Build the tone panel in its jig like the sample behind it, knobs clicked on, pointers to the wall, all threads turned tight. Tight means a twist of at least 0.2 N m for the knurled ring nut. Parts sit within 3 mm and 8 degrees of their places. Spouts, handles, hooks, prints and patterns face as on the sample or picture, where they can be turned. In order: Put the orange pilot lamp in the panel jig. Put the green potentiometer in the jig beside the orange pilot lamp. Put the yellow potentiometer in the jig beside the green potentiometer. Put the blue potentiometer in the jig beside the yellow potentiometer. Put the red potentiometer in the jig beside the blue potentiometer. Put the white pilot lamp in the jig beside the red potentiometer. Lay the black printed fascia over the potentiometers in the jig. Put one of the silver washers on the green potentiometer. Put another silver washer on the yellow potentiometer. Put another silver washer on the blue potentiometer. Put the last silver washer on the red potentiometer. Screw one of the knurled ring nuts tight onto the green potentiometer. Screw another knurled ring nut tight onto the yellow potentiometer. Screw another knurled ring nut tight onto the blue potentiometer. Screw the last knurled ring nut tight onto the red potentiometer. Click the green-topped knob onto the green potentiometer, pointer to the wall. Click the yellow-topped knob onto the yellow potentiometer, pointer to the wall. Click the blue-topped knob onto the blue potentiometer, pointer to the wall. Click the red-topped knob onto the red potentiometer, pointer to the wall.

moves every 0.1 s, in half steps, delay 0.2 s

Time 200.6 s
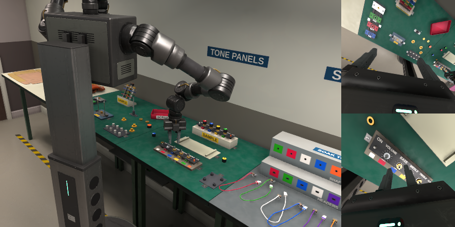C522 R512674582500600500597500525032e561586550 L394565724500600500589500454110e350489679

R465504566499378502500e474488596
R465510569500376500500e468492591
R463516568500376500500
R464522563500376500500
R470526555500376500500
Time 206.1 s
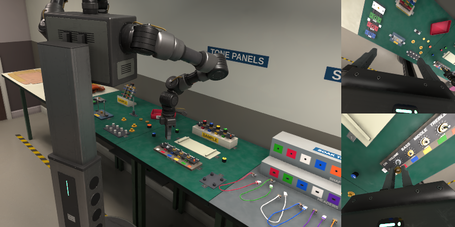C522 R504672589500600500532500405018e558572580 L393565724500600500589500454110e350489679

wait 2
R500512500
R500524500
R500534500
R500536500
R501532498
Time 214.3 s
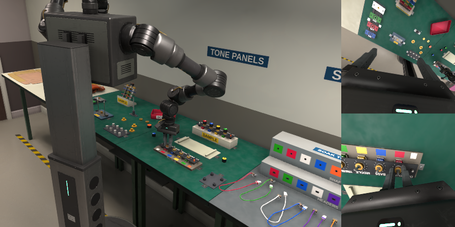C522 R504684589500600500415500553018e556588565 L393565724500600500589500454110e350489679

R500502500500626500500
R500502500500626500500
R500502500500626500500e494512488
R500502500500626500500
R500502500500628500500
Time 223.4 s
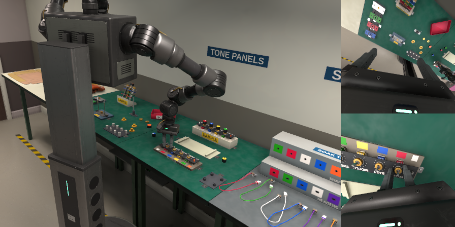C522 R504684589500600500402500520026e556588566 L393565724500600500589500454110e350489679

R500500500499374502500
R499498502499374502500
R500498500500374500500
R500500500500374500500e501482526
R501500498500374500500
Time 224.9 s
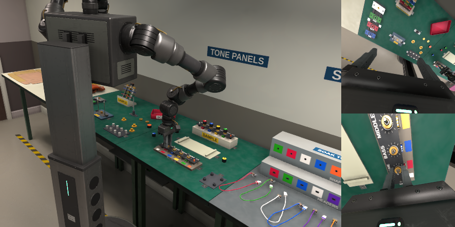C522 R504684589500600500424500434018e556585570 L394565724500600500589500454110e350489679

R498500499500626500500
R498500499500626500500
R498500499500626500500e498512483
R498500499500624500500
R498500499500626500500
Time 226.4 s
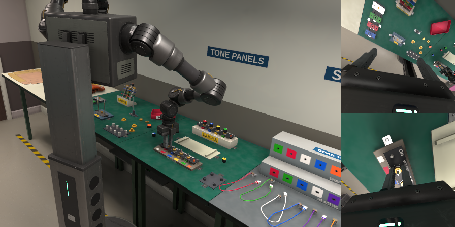C522 R504684589500600500586500551018e553595556 L393565724500600500589500454110e350489679

R500500500499580502500
hold
R500500500500508500500
hold
hold
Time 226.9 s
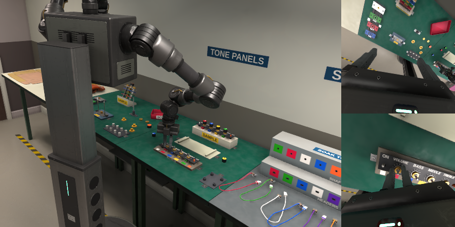C522 R504684589500600500597500476018e552598554 L393565724500600500589500454110e350489679

R500500500500530500500
R500500500500554500500
R500500500500546500500
hold
hold
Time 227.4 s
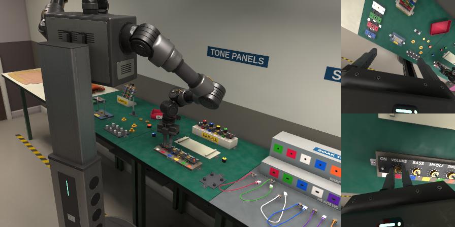C522 R504684589500600500589500454018e552598553 L393565724500600500589500454110e350489679

hold
R500500500500500500514
hold
hold
hold
hold
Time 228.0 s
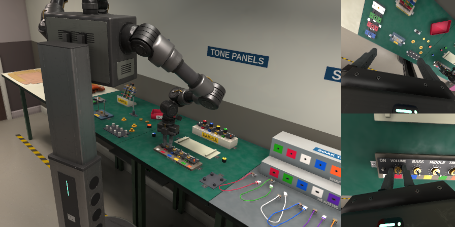C522 R504684589500600500587500451030e552599553 L393565724500600500589500454110e350489679

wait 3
R500488500500492500500e506490509
R500472500500484500500e515476524
R501456506500470500500e523458543
R502448514500456500504e525444559
R508454539500446500500e520436576
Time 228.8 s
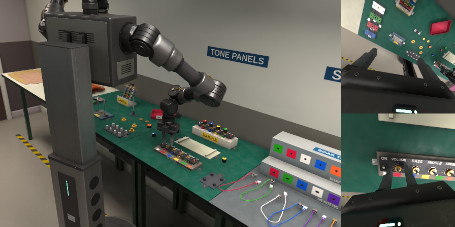C522 R504681589500600500591500458032e553596555 L394565724500600500589500454110e350489679

R514470561498442499500e511436584
R519486587498440499500e499450580
R524500604500440500500e488468569
R525508612499440502500
R526512611500440500500
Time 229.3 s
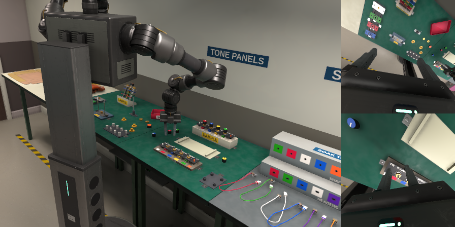C522 R507673603500600500600500506036e557582573 L393565724500600500589500454110e350489679

R523512611500438500500
R523514611500438500500
R523516611502438501500
R523520601503440500500
R520522583501440498500
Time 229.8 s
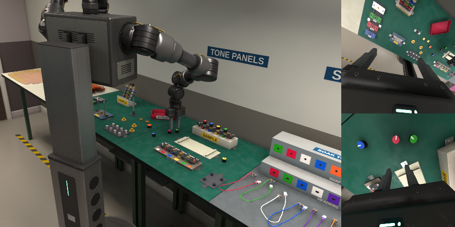C522 R513676632500600499583501556036e549578590 L394565724500600500589500454110e350489679

R514526561501442498500
R509522537501450498500
R505518516503462500500
R502510504500476500500
R500506500500490500500
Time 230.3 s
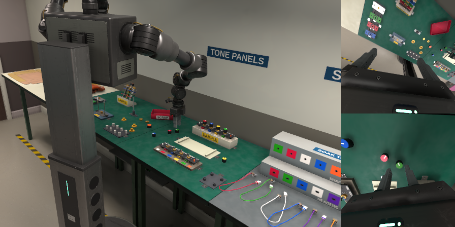C522 R517682649500600500547500588036e538577603 L393565724500600500589500454110e350489679

R500502500
hold
R500500497500500500500
R501500498
hold
R500500500
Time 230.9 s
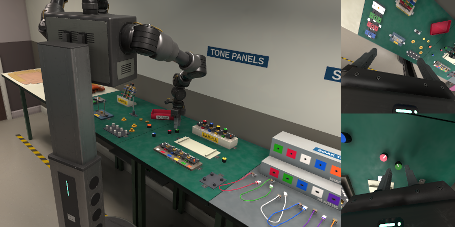C522 R517683649500600500540500592036e537578604 L393565724500600500589500454110e350489679

hold
R500506500
R502514501
R502526501
R502532501
R500532500
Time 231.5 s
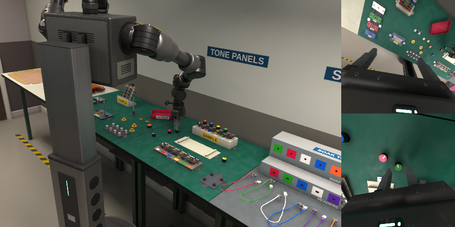C522 R518685649500600500540500592036e536578604 L393565724500600500589500454110e350489679

R498522499
R500510500
R500504500
hold
hold
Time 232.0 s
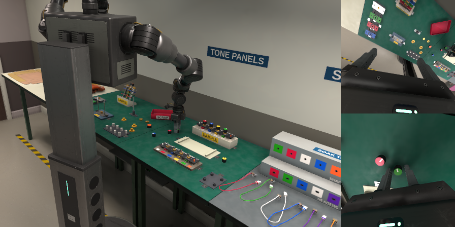C522 R518691650500600500540500592036e533582604 L393565724500600500589500454110e350489679

R500500500500500500464
hold
hold
hold
hold
hold
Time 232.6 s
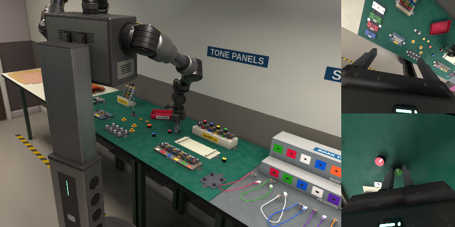C522 R518691650500600500540500592022e532583605 L393565724500600500589500454110e350489679

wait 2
R500488497
R500472493
R505458476500508500500
R508452453500518500500
R512454421500534500500
R515462401500550500500e575486422
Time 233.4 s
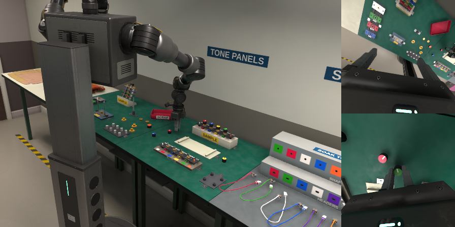C522 R518686648500600500541500591022e537580603 L393565724500600500589500454110e350489679

R518472388499562502500e571492411
R516478384499568502500e563496405
R516482384499570502500
R516482387500570500500
R516482387500570500500
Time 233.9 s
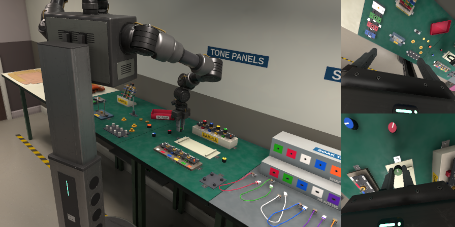C522 R522677623500600500577500564022e555577582 L394565724500600500589500454110e350489679

R516480384499572502500
R518480385499570502500
R518482385500570500500
R516482387500570500500e522472396
R516484387499572502500e518464395
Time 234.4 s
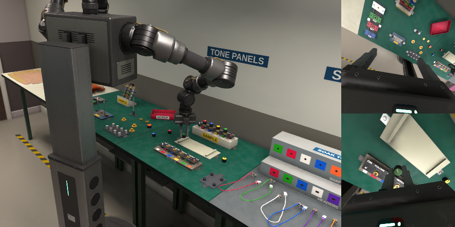C522 R526672594500600500600500507022e565575555 L393565724500600500589500454110e350489679

R512492399499570502500
R511500413500570500500
R508508440500560500500
R507512465500550500500
R502512484500534500500
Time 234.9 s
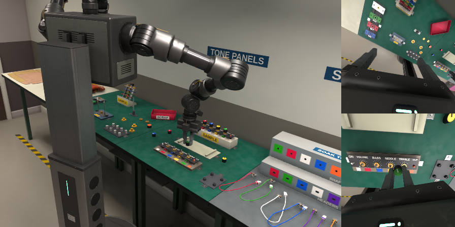C522 R529669567500600500585500447022e569568530 L393565723500600500589500454110e350489679

R501508496500518500500
R500504500
hold
R500502500500500500500
hold
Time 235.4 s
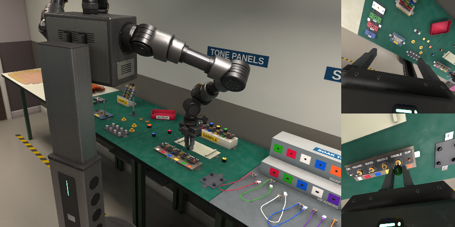C522 R530672562500600500568500426022e568568525 L393565724500600500589500454110e350489679

hold
hold
R500510500
R500520500
R500524500
R500522497
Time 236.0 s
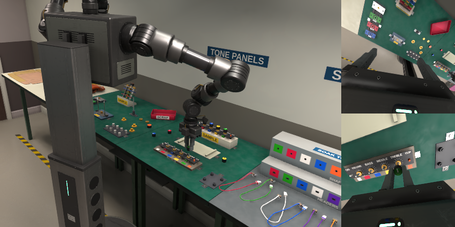C522 R530673562500600500568500426022e568568525 L393565724500600500589500454110e350489679

R500516500500502500500
R500514500
R500510500
R498508499
hold
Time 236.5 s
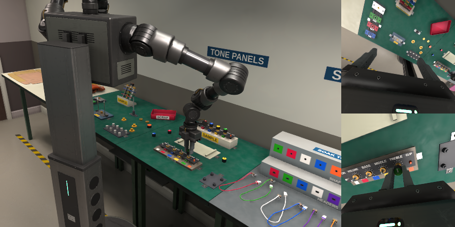C522 R530678562500600500567500426022e567571526 L394565724500600500589500454110e350489679

hold
hold
R500508500
R500518500
R500520500
R500518500
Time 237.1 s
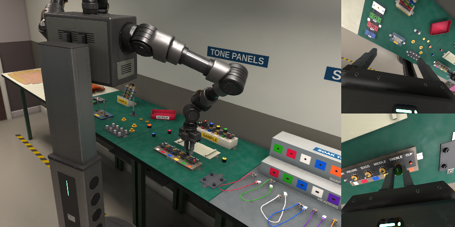C522 R530679562500600500567500426022e567572526 L393565724500600500589500454110e350489679

R500520500
R500524500
hold
R498524499
hold
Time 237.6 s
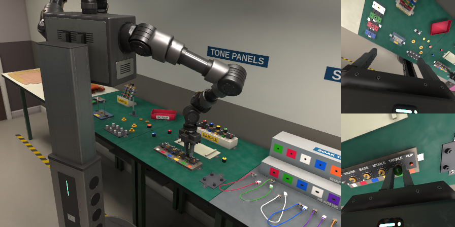C522 R531681562501600500567500426022e567573526 L393565723500600500589500454110e350489679

hold
hold
R500512500
R500504500
R500500500
R500496500
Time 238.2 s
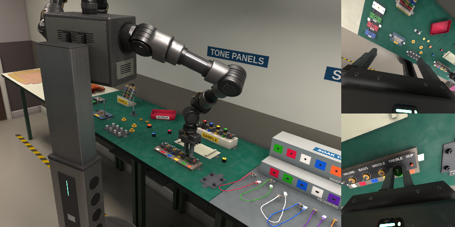C522 R531682562501600500567500426022e567573526 L393565723500600500589500454110e350489679

R498494499
hold
hold
hold
R500498500
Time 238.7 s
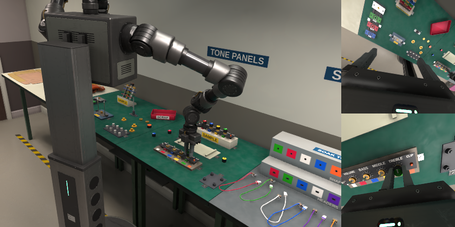C522 R530681562500600500567500426022e567573526 L393565724500600500589500454110e350489679

hold
hold
R500500500
R500504500500500500514
hold
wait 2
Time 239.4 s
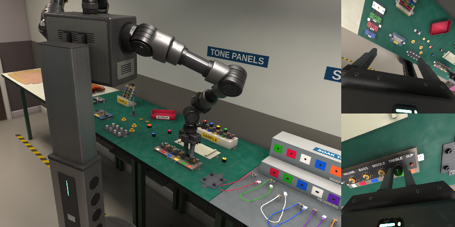C522 R531682562500600500567500426034e567573527 L393565724500600500589500454110e350489679

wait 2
R498488499500494500500
R500474500500490500500
R507460500502480501500
R516454502500474500500
R539462505500470500500e512460491
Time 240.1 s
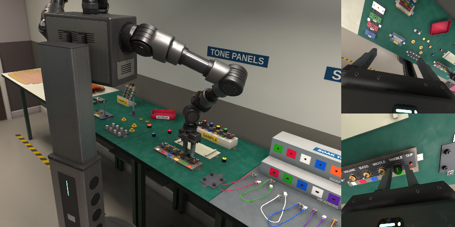C522 R531679562500600500570500428036e567572526 L394565724500600500589500454110e350489679

R564478509500466500500
R587496511500466500500
R601508512500466500500
R607518512500466500500
R610520514500466500500
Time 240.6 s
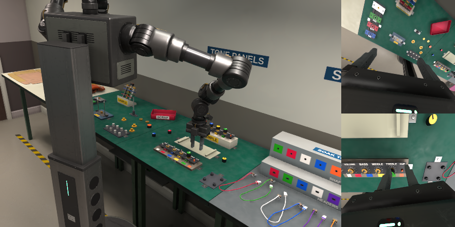C522 R543672564500600500586500450036e569563523 L393565724500600500589500454110e350489679

R603524513500466500500
R594528512500466500500
R575530510501466498500
R552528507501466498500
R530522503498470499500
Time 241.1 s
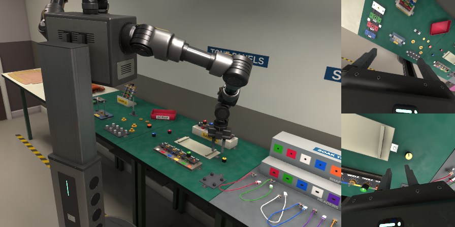C522 R569678567499600500597501478036e570563525 L393565724500600500589500454110e350489679

R514516501498478499500
R504508501501488498500
R500504500501494498500
R498502499
hold
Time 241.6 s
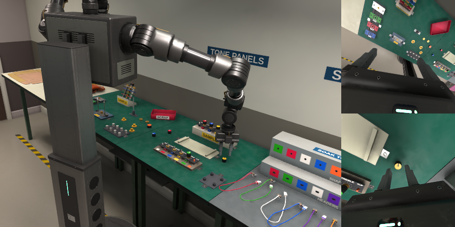C522 R577683568500600500600500500036e570566529 L394565724500600500589500454110e350489679

hold
hold
R498510499
R498520499
R498530499e497514518
R500534500
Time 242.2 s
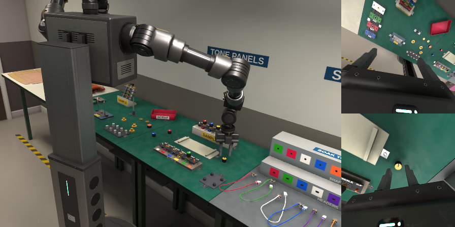C522 R577684568500600500600500501036e569567529 L394565724500600500589500454110e350489679

R500526500
R500516497
R500508500
hold
hold
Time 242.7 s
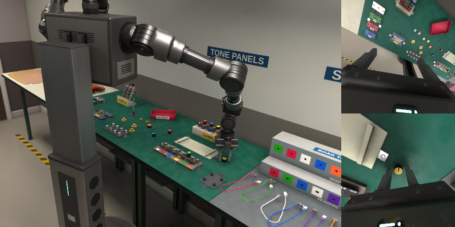C522 R577690568500600500600500501036e568570532 L394565724500600500589500454110e350489679

hold
R500500500500500500464
hold
hold
hold
hold
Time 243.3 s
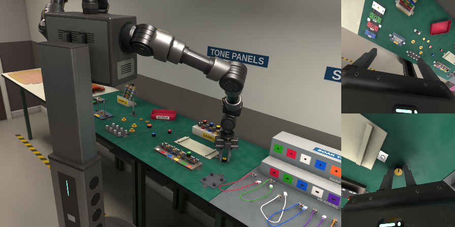C522 R577691568500600500600500501023e568571533 L394565724500600500589500454110e350489679

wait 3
R500488500
R496474499
R479458501500504500500
R459450504500506500500
R432448503499510502500
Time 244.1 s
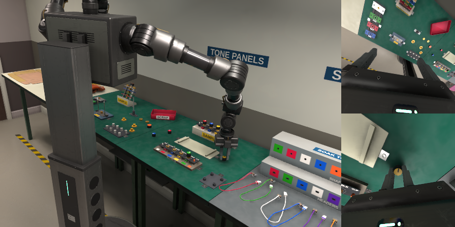C522 R576688568500600500600500501022e569569531 L394565724500600500589500454110e350489679

R411452505499516502500
R398460508500518500500
R395468505500518500500
R394472507500520500500e502504514
R394472507499520502500
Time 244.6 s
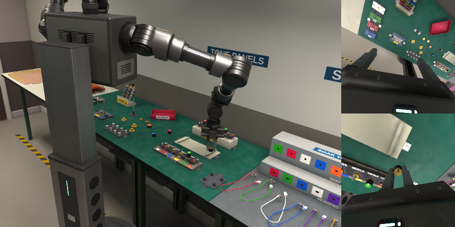C522 R553675569501600500599499487022e570564526 L393565724500600500589500454110e350489679

R394474507499520502500
R398480505499520502500
R412488506500520500500
R431498505500520500500
R458508503500518500500
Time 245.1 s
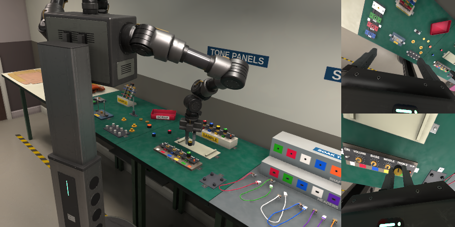C522 R530670571500600500596500471022e569568532 L393565724500600500589500454110e350489679

R477512500500516500500
R491510498
R498506499502504501500
hold
hold
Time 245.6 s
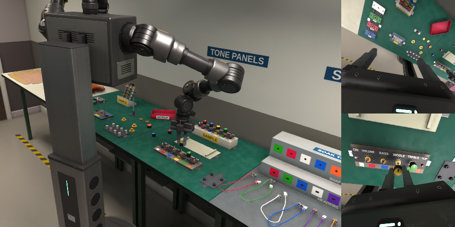C522 R522671571500600500591500460022e567574539 L394565724500600500589500454110e350489679

R499500502
hold
hold
hold
R501510498
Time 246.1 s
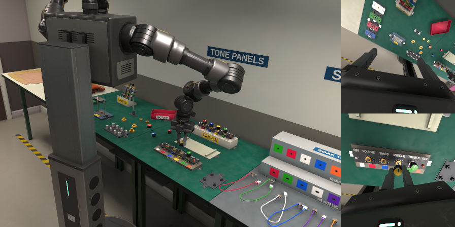C522 R522671571500600500591500459022e567574538 L393565724500600500589500454110e350489679

R500522497498502499500
R498526499
R500524500
R500520500
R500514500
R500510500
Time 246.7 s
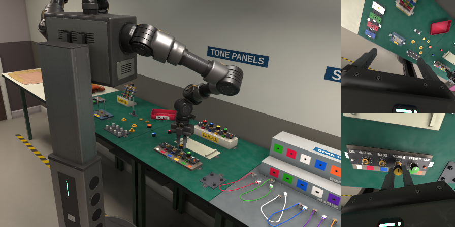C522 R522676571500600500591499458022e566577538 L393565724500600500589500454110e350489679

R500508500
hold
hold
hold
R500508500
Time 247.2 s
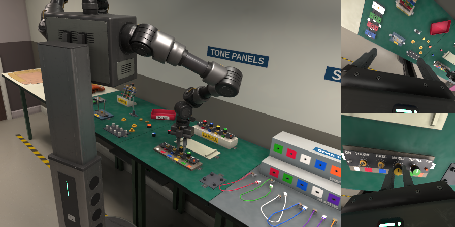C522 R522679571500600500591500458022e566578538 L393565724500600500589500454110e350489679

R500516500
R500520500
R500518500
R500522500
R500526500e495510506
R499526502
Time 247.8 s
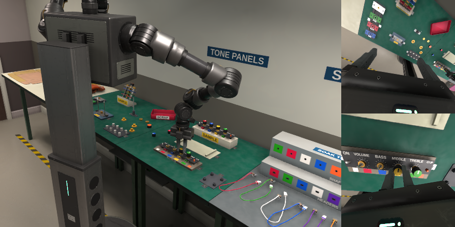C522 R522681571501600500591499458022e565579538 L393565723500600500589500454110e350489679

hold
hold
hold
R498512499
R498504499
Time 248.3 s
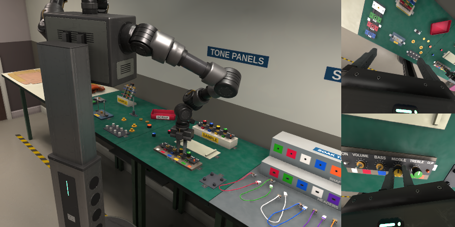C522 R522682571501600500591499458022e565579539 L393565723500600500589500454110e350489680

R500500500
R499496502
hold
R497494500500500500500
hold
hold
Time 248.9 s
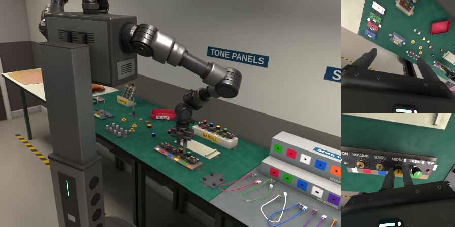C522 R522682571500600499591500458022e565579539 L394565724500600500589500454110e350489679

hold
R500502500502506501500
R500504500502512501515
R498504499500512500500
R497500500500506500500
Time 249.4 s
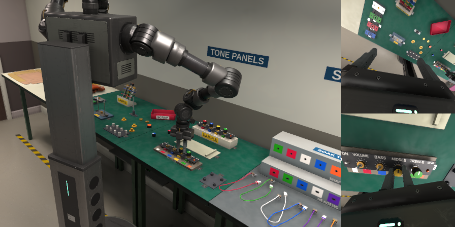C522 R522681571500600500590500457022e565579539 L394565724500600500589500454110e350489679

hold
R502500501
hold
hold
hold
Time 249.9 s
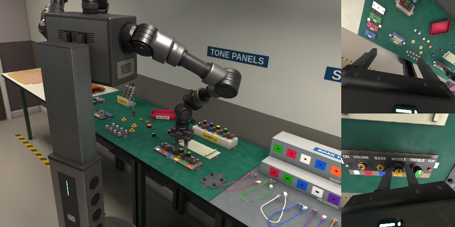C522 R521682571500600500588500453037e565579538 L393565724500600500589500454110e350489679

hold
R500488500500498500500
R500474500
R495458506500496500500
R489452517500494500500
R476458537500492500500
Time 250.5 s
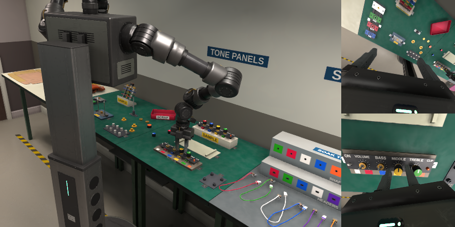C522 R522679571500600500588500453037e565578538 L393565724500600500589500454110e350489679

R462474559500492500500
R451492581500490500500e475524612
R444504593498490499500e464528626
R440510598498490499500e454530623
R439512597500492500500e446526613
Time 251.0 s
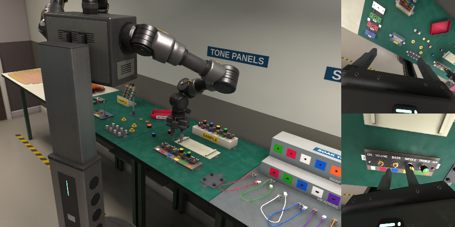C522 R515671582500600500591500459037e564579553 L394565723500600500589500454110e350489679

R439514597500492500500
R440514595500490500500
R440514595500490500500
R440514595500490500500
R441516593500490500500
